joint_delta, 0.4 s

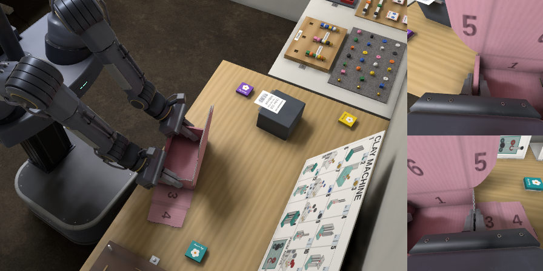R joints -14 68 -7 99 1 -34 -17, 607 -31 808, 74 28 -61, 35 -94 0, 2. L joints -41 74 -37 107 42 -23 6, 550 140 804, 65 25 -72, 35 -94 0, 13. Torso joints 542. Base. Camera 979 -473 1896, -31 47 -83, 84 54 0

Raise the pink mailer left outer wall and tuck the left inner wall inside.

R502498502502494504500498 L479489484510518507491487 B500500500
